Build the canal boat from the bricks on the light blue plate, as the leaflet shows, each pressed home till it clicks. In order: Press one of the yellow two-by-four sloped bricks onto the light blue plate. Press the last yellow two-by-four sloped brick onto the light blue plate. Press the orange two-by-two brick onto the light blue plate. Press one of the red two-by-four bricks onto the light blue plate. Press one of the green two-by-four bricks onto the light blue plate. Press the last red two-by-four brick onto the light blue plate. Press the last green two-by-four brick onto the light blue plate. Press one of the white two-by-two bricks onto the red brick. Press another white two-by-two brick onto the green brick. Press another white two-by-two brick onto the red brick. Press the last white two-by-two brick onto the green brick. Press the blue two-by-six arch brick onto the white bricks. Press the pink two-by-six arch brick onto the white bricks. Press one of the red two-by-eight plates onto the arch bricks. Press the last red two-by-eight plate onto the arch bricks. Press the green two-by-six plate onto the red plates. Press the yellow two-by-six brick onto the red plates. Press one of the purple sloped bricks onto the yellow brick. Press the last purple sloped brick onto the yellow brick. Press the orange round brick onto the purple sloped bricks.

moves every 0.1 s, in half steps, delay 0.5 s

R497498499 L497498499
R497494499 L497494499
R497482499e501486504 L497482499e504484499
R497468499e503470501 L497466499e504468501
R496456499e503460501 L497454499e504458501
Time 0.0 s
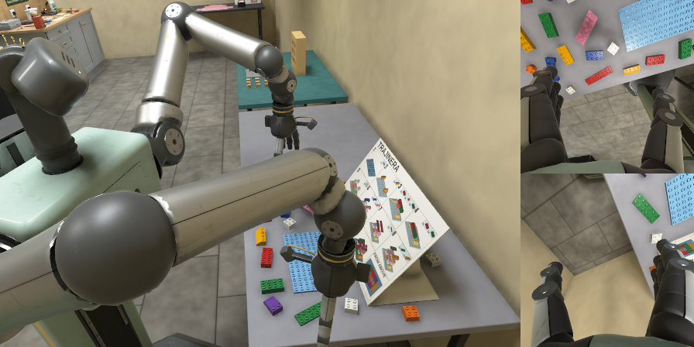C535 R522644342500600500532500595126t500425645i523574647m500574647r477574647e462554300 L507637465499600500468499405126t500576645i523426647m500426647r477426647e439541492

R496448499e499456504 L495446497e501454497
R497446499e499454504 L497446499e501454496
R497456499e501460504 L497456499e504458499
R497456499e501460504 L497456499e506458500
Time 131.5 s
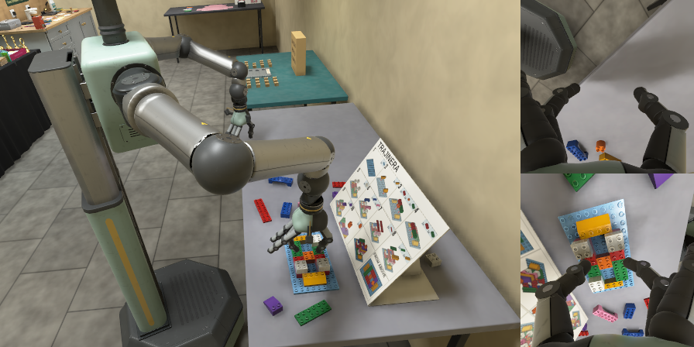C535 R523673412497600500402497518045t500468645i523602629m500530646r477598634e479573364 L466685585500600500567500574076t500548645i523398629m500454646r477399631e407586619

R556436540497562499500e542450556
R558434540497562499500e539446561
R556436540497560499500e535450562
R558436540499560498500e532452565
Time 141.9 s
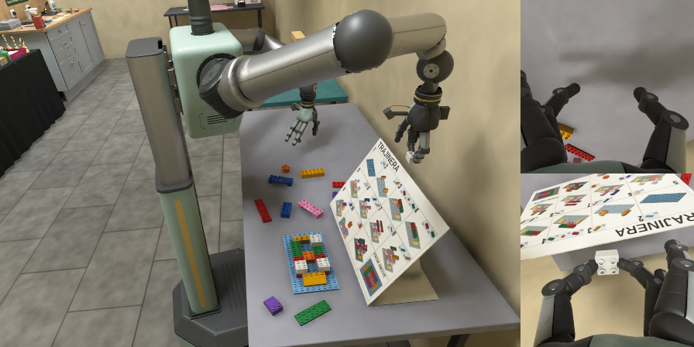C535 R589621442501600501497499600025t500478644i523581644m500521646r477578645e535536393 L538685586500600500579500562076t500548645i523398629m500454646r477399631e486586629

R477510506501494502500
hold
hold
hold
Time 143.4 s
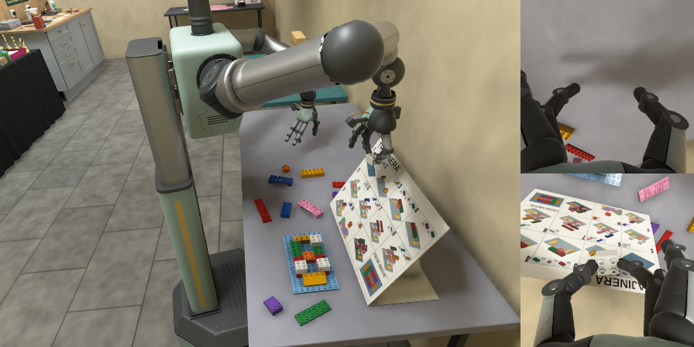C535 R569626447500600501466499594025t500478644i523578645m500521646r477578645e531539386 L538685586500600500579500562076t500548645i523398629m500454646r477399631e486586629

B464545466
B464544466
B468539469
B476530476
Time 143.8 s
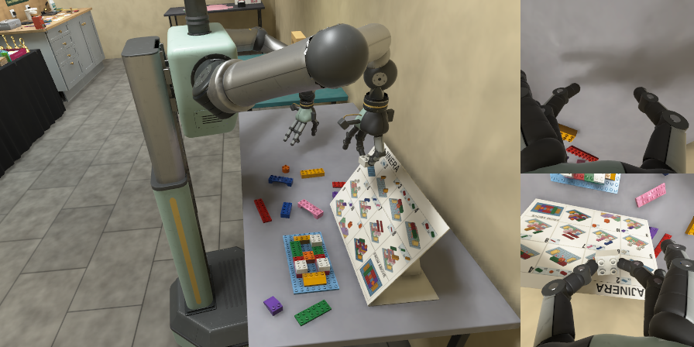C535 R555626448500600501472499596025t500478644i523578645m500521646r477578645e516539389 L533685588499600500582500557076t500548645i523398629m500454646r477399631e484586634

B485520484
B494508493
hold
hold
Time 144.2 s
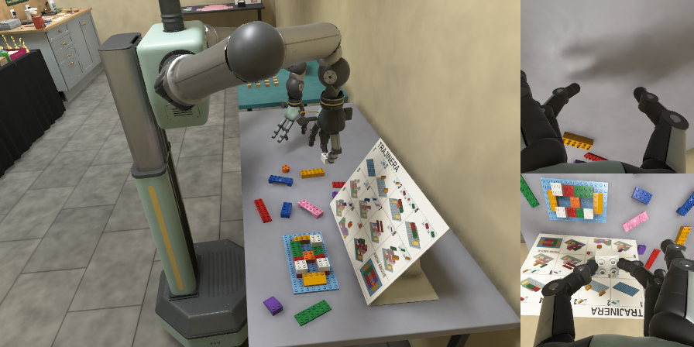C535 R533625452500600501480500598025t500478644i523578645m500521646r477578645e486539396 L523685593500600500587500549076t500548645i523398629m500454646r477399631e479586643

hold
hold
hold
hold
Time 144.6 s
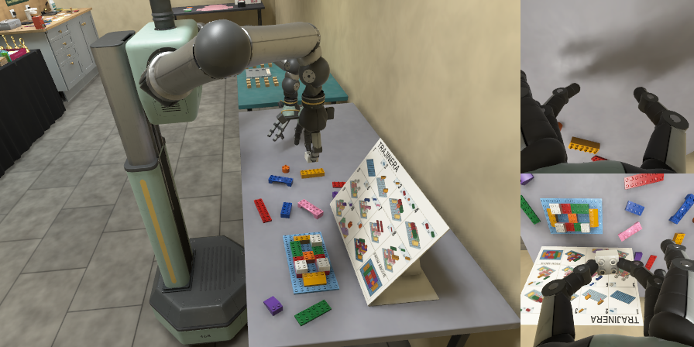C535 R528626452500600501483499599025t500478644i523578645m500521646r477578645e479539399 L521685594499600500588500547076t500548645i523398629m500454646r477399631e478586646

hold
hold
hold
R491522491
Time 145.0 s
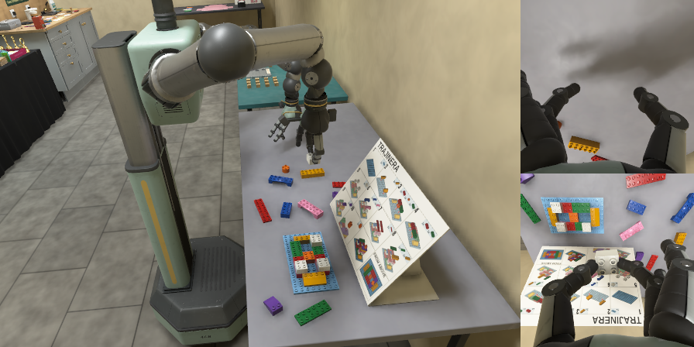C535 R527626452500600501483499599025t500478644i523578645m500521646r477578645e479539399 L521685594500600500588500547076t500548645i523398629m500454646r477399631e478586646

R483550480500502500500
R477580468500504500500
R472602461499504498500
R468614456499506498500e487554473
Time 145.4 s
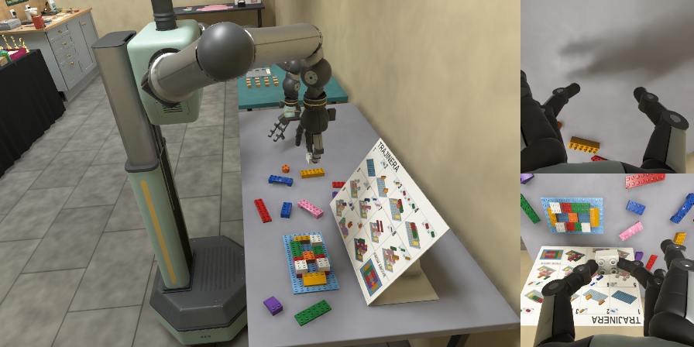C535 R527626452500600501483499599025t500478644i523578645m500521646r477578645e479539399 L521685594500600500588500547076t500548645i523398629m500454646r477399631e478586646

R468616456e484566472
R469612458499504498500e482582472
R468612456497506499500e478584473
R472604461e478574480
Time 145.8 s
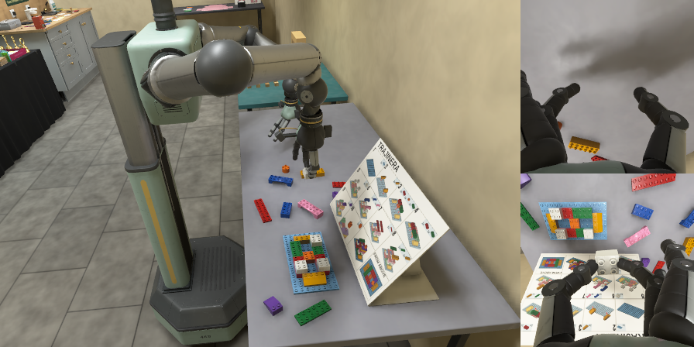C535 R522646445500600500486500599025t500478644i523578645m500521646r477578645e477548394 L521685594500600500588500547076t500548645i523398629m500454646r477399631e478586646

R474594466500504500500e483560487
R482574479e490546495 Le500504500
R493546492
R497522499499500498500
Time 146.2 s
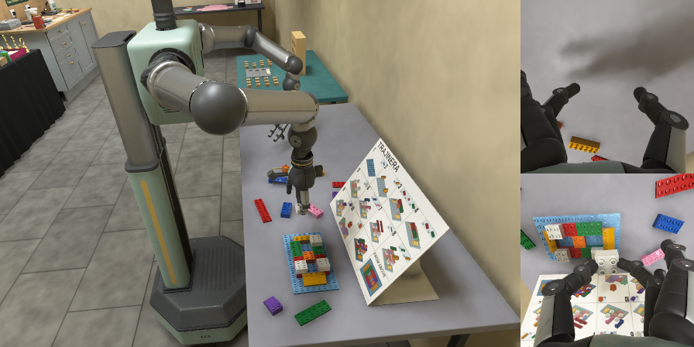C535 R517668436500600499490501599025t500478644i523578645m500521646r477578645e473564387 L521685594500600500588500547076t500548645i523398629m500454646r477399631e478586646

R498506501
hold
hold
hold
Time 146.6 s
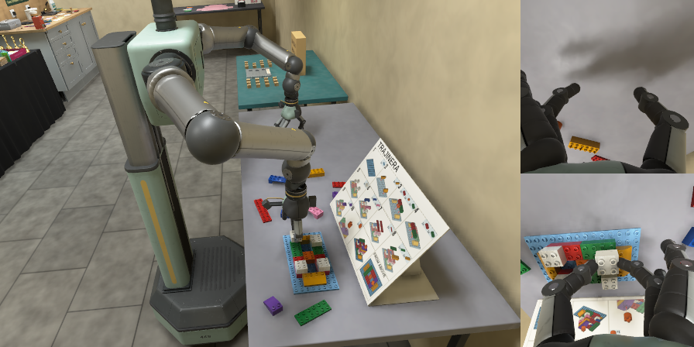C535 R513684431500600499492501600025t500478644i523578645m500521646r477578645e470574386 L521685594500600500588500547076t500548645i523398629m500454646r477399631e478586646

hold
hold
R499498503
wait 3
R496504501
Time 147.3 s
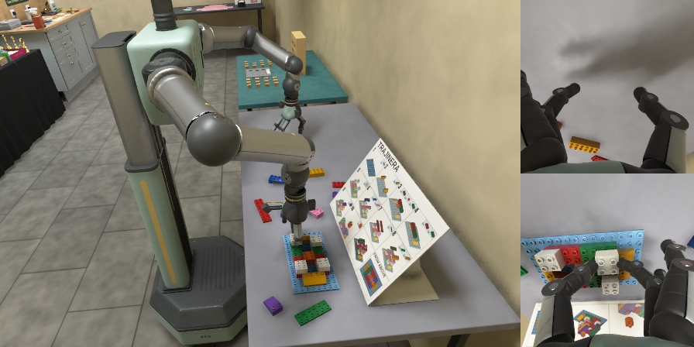C535 R513685431500600499492501600025t500478644i523578645m500521646r477578645e470575386 L521685594500600500588500547076t500548645i523398629m500454646r477399631e478586646

R497508503
R498508501
R498506501
hold
hold
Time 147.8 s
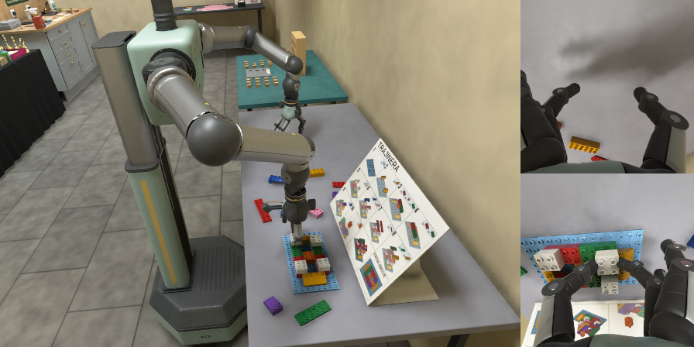C535 R513686431501600499491501600025t500478644i523578645m500521646r477578645e470575386 L521685594500600500588500547076t500548645i523398629m500454646r477399631e478586646

hold
R497500499
R497504499
R497506499
